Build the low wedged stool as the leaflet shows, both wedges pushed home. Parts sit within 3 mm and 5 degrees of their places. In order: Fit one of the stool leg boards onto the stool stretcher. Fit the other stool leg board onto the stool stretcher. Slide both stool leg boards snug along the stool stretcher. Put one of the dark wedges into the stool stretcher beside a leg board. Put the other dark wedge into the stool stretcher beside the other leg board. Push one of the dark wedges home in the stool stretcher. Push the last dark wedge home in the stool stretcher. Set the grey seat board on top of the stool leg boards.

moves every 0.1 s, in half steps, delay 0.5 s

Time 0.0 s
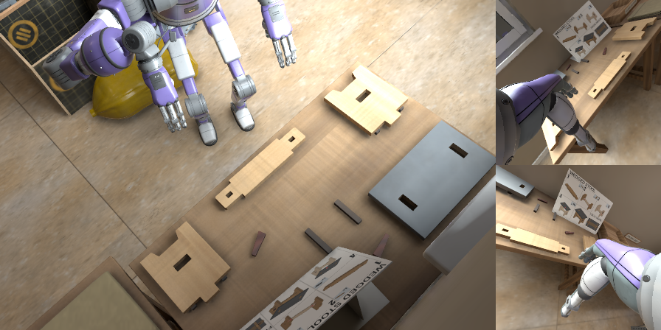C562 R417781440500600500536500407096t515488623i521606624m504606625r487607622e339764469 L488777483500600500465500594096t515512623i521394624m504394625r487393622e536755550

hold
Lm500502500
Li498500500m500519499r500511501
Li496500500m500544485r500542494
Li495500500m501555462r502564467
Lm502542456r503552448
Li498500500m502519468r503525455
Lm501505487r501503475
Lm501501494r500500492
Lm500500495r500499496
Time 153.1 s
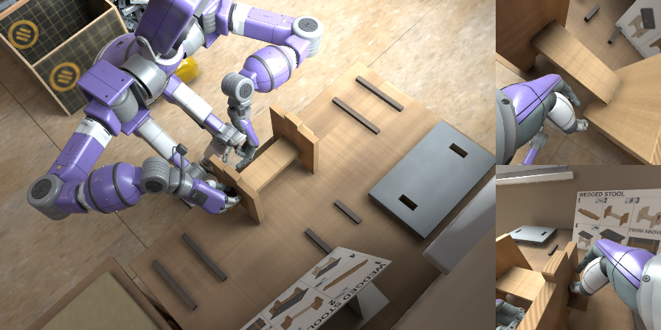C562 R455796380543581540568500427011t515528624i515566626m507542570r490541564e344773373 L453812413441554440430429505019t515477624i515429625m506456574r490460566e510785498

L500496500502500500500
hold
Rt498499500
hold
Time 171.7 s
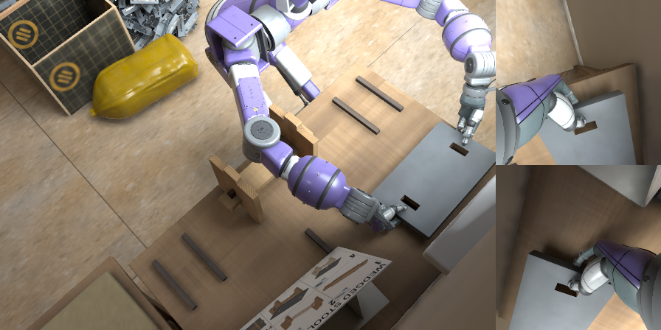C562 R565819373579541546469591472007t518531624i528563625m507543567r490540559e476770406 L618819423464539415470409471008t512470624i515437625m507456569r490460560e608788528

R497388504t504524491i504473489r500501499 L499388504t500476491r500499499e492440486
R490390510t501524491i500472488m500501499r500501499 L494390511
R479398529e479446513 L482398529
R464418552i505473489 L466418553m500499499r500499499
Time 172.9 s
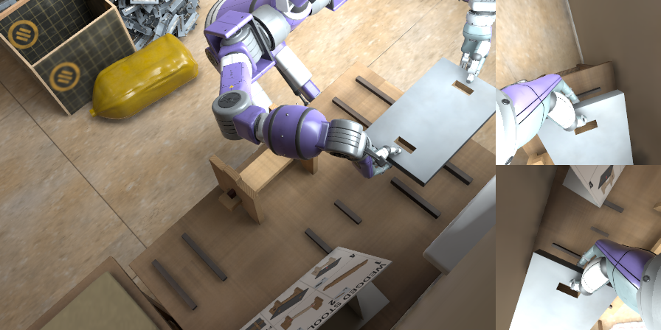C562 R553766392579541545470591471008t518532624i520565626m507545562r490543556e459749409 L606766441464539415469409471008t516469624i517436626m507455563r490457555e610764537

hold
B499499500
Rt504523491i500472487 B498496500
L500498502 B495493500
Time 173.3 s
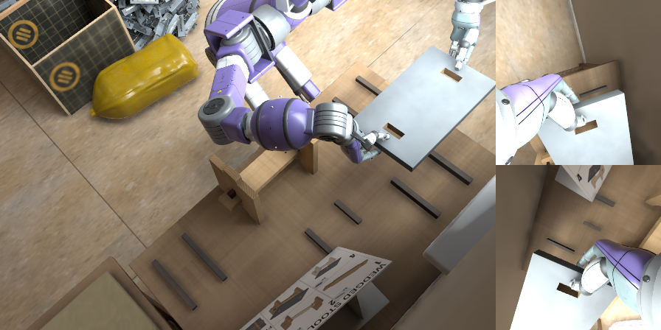C562 R550765396580541545470591471008t518532623i520565626m507545562r490543556e455751409 L603765446464538415470409472008t516469624i517436626m507455563r490457555e611764542

B492489500
Ri504474489 B490485500
B488481500
B485477500
B483475499
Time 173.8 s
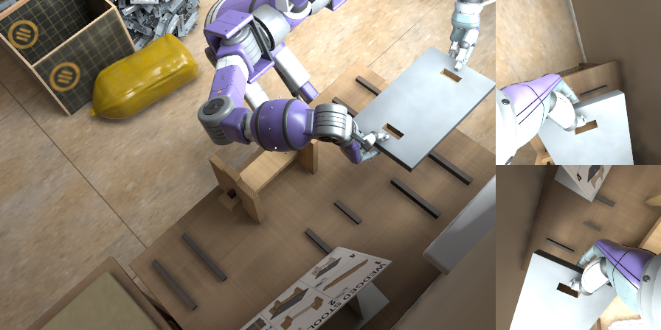C562 R549765396579541545470591471008t517532623i517565625m507545562r490543556e453751409 L602766446463538415470409472008t517469624i517436626m507455563r490457555e609764541

B481472499
B479469500
R496498499500500502500 B477466500
R496498499t503523492i505473489 B476464500
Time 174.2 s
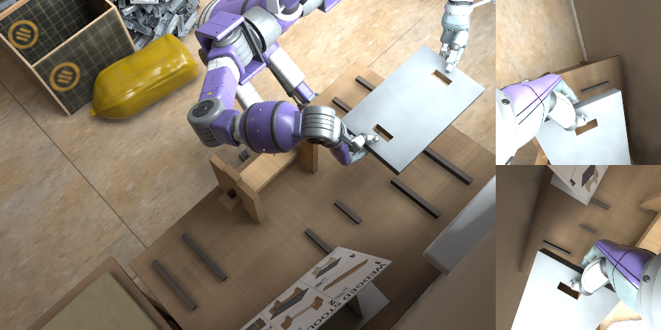C562 R541765395579541545470591471008t518532624i515565625m507545562r490543556e444751407 L594766444463539415470409471008t518469624i517437626m507455563r490457555e600764540

B475464499
B474462500
B474461500
L498496502i504529487 B474461500
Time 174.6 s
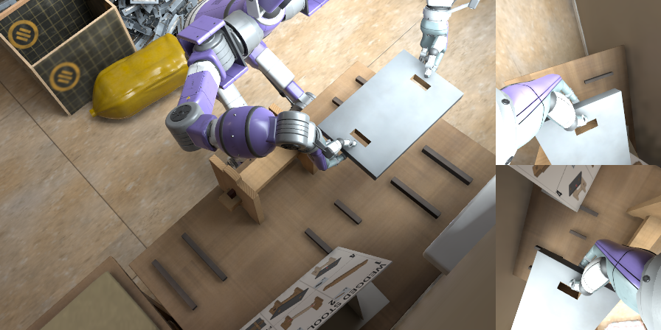C562 R526765392579541545470591471008t518532624i515565625m507545562r490543556e429751405 L580766442463539415470409472008t518469624i517437626m507455563r490457555e584764537

B473460499
B474461499
Rt501523491 B474461499
Lt499477491 B475462500
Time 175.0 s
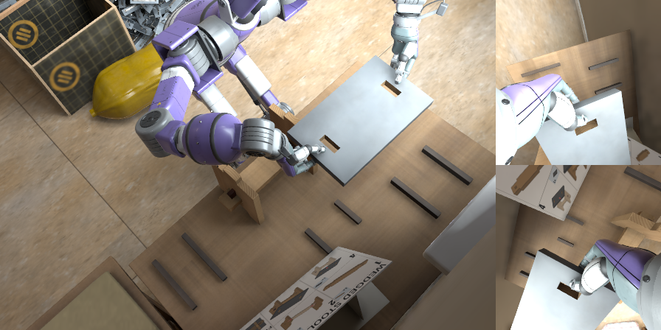C562 R509765390579541545469591471008t517532624i515565625m507545562r490543556e414751403 L563766439463539415470409472008t518469624i517436626m507455563r490457555e570764535

B475464500
B477466500
B479469500
B481471500
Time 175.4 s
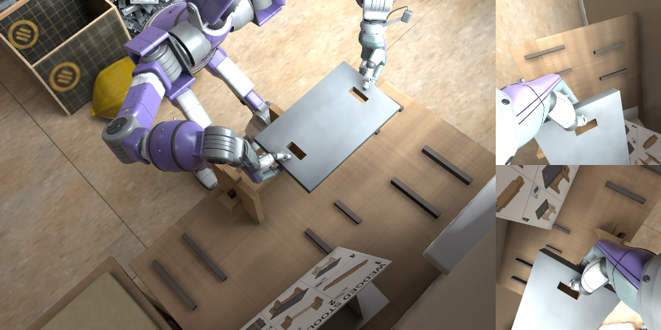C562 R486765386579541545469591471008t518532624i515565625m507545562r490543556e390751399 L540765435463539416469409472008t518469624i515437625m507455563r490457555e546764530

B482473499
Lt498477492 B484476499
Rt501522492 B487480500
B489484500
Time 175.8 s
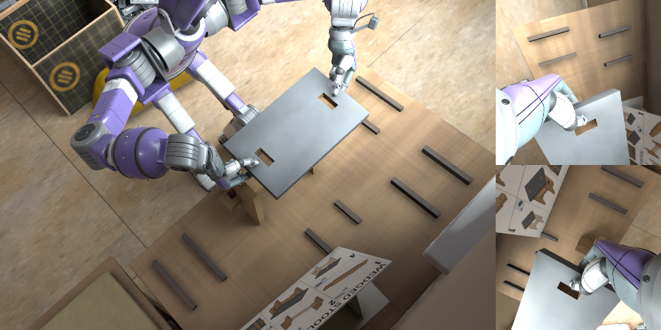C562 R468765383580541545469591472008t518532624i515565625m507545562r490543556e372751396 L522765432463539416469409472008t518469624i515437625m507455563r490457555e528764528

B491487500
B494491500
B497495500
Rt500522492
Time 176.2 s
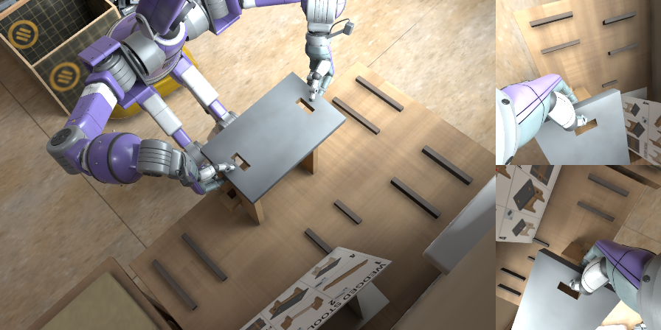C562 R455765381580541545469591472008t517532624i515565625m507545562r490543556e360751394 L508765430463539416469409472008t517469624i515437625m507455563r490457555e516764525

hold
hold
hold
hold
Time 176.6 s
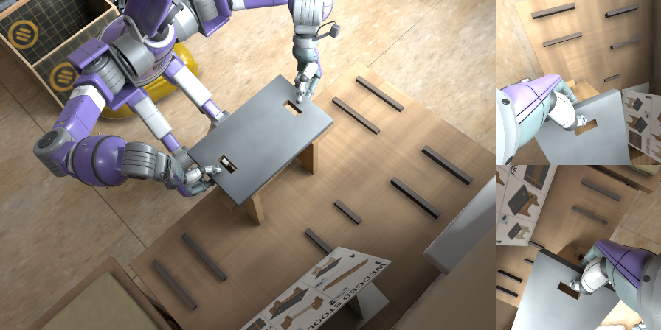C562 R449765380580541545469591472008t517532624i515565625m507545562r490543556e355751393 L503765429463539416469409472008t517469624i515437625m507455563r490457555e511764525

R501516506496498497500 L499518508496500497500t498477491
R502536511495498495500 L499538514495498495500
R504542513492498497500 L501544516495498495500
R504536509492498497500 L499538514495498495500
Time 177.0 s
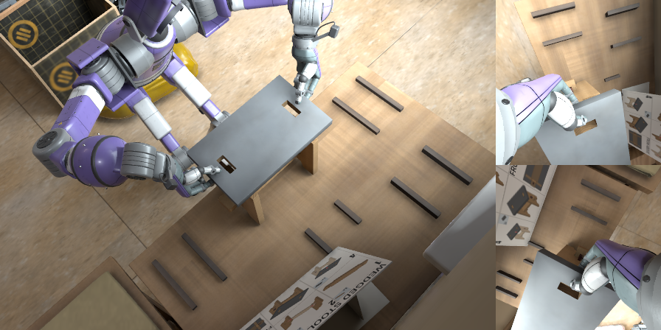C562 R449765380580541545469591472008t516532624i515565625m507545562r490543556e355751393 L503765429463539416469409472008t516469624i515437625m507455563r490457555e511764525

R501522506 L498522510
L499506504
hold
hold
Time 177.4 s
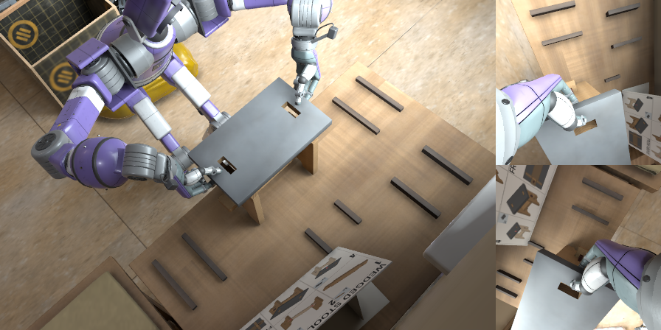C562 R449769381580540545471591470008t516532624i515565625m507545562r490543556e353753393 L503769430464537414468409474008t516469624i515436625m507455563r490457555e511767528

L500500502500500498500
R500498500
hold
R502498500 L500498500
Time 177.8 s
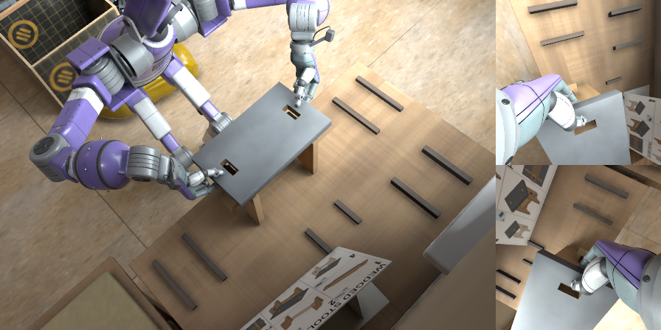C562 R450774382580540544474591467008t515532624i515565625m507545562r490543556e350756392 L503775432466536413467409476008t515469624i515436625m507455563r490457555e512770533

hold
R500498502498500502500
hold
hold
R500504500505500505500 L500502500506500503500
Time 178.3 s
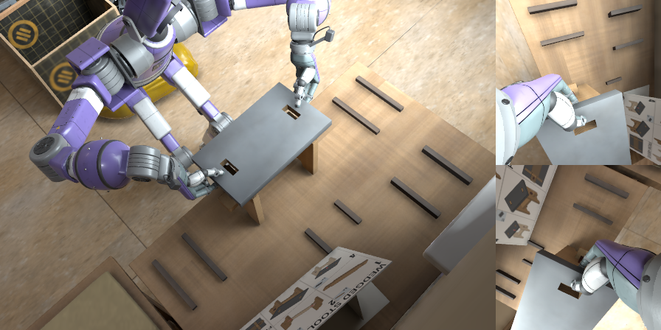C562 R450774382580540544473591467008t515532624i515565625m507545562r490543556e351756392 L503775432466536413467409476008t515469624i515436625m507455563r490457555e512770533

R502508498509502508500 L502506498509502506500
R502506498
R500502500501500504500 L500502500504500501500
L498498502
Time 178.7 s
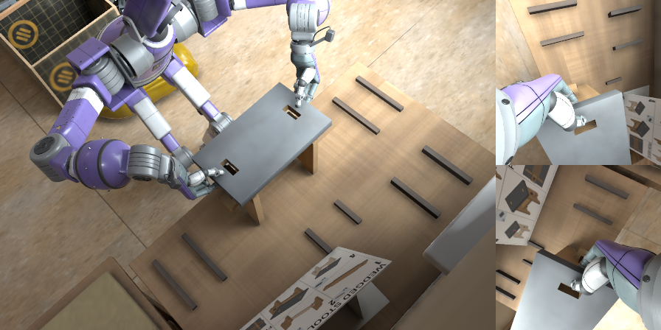C562 R450774382580540544473590466008t515532624i515565625m507545562r490543556e351755392 L503775432466536413467409476008t515469624i515436625m507455563r490457555e512770533

hold
L500500500
R500502500 L500504500500500500500
R500508502 L500510500
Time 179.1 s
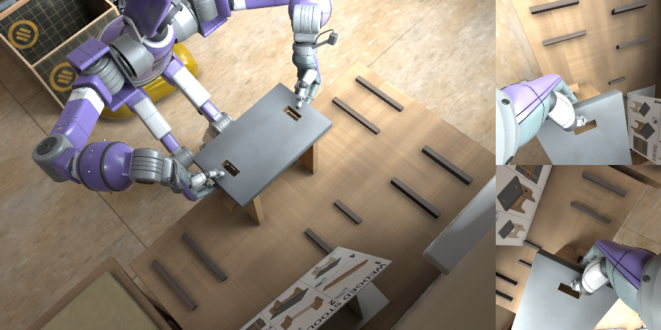C562 R451776382579541545470591471008t515532624i515565625m507545562r490543556e352755392 L504776432464538415469409473008t515469624i515436625m507455563r490457555e512770531

R500510502 L500512500
R500508500 L500510500
R500506500
hold
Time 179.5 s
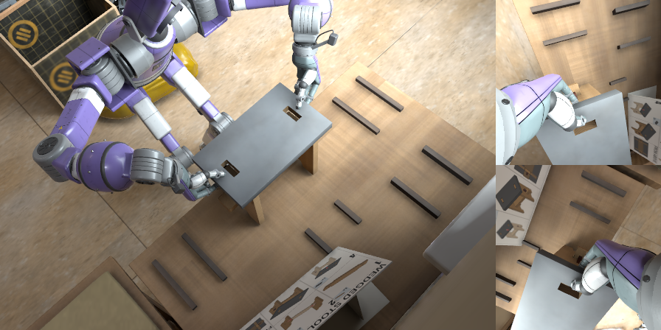C562 R450776382579541546470591471008t515532624i515565625m507545562r490543556e353755392 L503776432464538415470409472008t515469624i515436625m507455563r490457555e512770531

hold
hold
R500504502 L498506500
R500512502 L498514500
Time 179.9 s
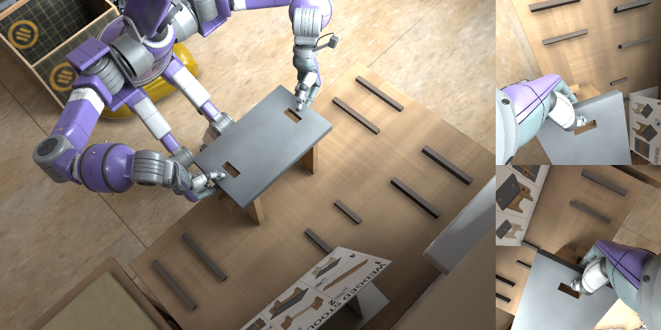C562 R450778382579541546470591471008t515532624i515565625m507545562r490543556e352756392 L504779432464538415470409472008t515469623i515436625m507455563r490457555e512771531

R500516500 L500518502
R500514500 L500516502t499478492
R500508502
hold
hold
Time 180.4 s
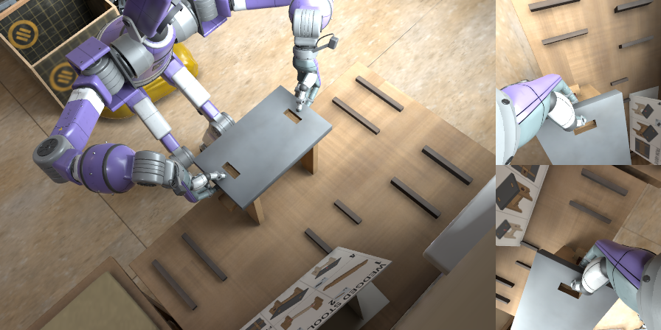C562 R450779382579541546470591471008t515532624i515565625m507545562r490543556e352757392 L503780432464538415470409472008t515469623i515436625m507455563r490457555e512772531

R500500500500502500500t502516495i504478492 L500502500500502502500t499483495i504523491
Rt500506498i501492498 L500502498502504502500t499494499i501508498
R500500502498504500500t500499500i500501500 Lt500501500i500499500
R498500500i499501500 L502502500i500498500
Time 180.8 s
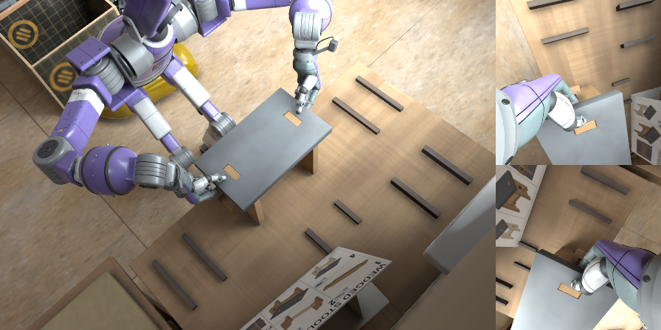C562 R450782382579541546470591471008t515532624i515565625m507545562r490543556e351758391 L503782432464538415470409472008t515469624i515437625m507455563r490457555e512773533

R484500487t500498500i500501500 L514502515t500501500i500498500
R468500472500498502500t500498500i500501500 L529500530t500501500i500498500
R455496466t500493500i500505500m500499502r500499502e479496504 L537496543500498498500t500504500i500494500m500500502r500501502
R445490468502496502500t500492500i500506499m500499506r500499505 L535490553498496498500t500507500i500494500m500501506r500501505e497494552
